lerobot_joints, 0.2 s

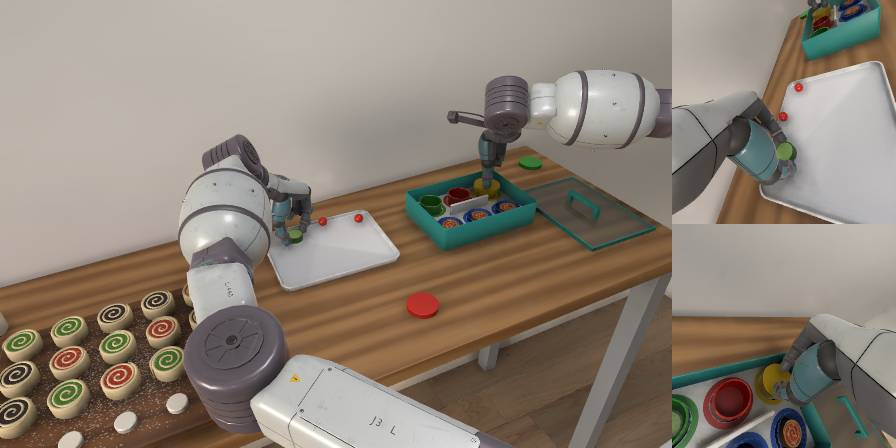R joints 137 41 -94 95 -118 100 -81, 855 -243 74, 0 0 -100, 64 -77 0, 9, tips 21 36 153, 23 78 155, 9 54 92. L joints 125 36 -82 58 112 -69 -46, 953 219 25, 0 -1 -100, -42 91 0, 18, tips 22 -32 153, 23 -86 155, 9 -55 85. Torso joints 292. Camera 103 528 676, 73 -36 -58, -47 -88 -5
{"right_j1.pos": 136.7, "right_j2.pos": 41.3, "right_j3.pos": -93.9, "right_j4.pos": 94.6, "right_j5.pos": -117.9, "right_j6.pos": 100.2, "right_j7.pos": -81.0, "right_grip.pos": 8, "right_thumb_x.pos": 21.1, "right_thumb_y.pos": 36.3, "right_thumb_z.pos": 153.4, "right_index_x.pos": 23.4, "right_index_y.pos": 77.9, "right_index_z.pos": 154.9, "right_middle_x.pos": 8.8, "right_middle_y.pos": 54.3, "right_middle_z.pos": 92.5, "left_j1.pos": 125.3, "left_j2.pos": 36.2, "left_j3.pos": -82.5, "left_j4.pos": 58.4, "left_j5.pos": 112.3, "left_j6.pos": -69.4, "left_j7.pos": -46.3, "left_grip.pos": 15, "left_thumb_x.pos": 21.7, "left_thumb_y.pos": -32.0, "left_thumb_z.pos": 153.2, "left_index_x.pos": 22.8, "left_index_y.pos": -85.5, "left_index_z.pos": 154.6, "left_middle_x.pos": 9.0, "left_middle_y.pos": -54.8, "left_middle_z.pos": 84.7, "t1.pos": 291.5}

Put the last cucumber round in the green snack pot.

{"right_j1.pos": 135.9, "right_j2.pos": 41.4, "right_j3.pos": -94.1, "right_j4.pos": 94.8, "right_j5.pos": -118.5, "right_j6.pos": 99.6, "right_j7.pos": -80.5, "right_grip.pos": 5, "right_thumb_x.pos": 21.6, "right_thumb_y.pos": 39.6, "right_thumb_z.pos": 153.0, "right_index_x.pos": 23.7, "right_index_y.pos": 75.8, "right_index_z.pos": 154.4, "right_middle_x.pos": 8.3, "right_middle_y.pos": 54.3, "right_middle_z.pos": 92.9, "left_j1.pos": 125.3, "left_j2.pos": 36.1, "left_j3.pos": -82.5, "left_j4.pos": 58.2, "left_j5.pos": 112.3, "left_j6.pos": -69.4, "left_j7.pos": -46.4, "left_grip.pos": 2, "left_thumb_x.pos": 22.3, "left_thumb_y.pos": -36.0, "left_thumb_z.pos": 152.3, "left_index_x.pos": 23.3, "left_index_y.pos": -81.4, "left_index_z.pos": 154.0, "left_middle_x.pos": 9.0, "left_middle_y.pos": -54.6, "left_middle_z.pos": 84.8, "t1.pos": 291.4}
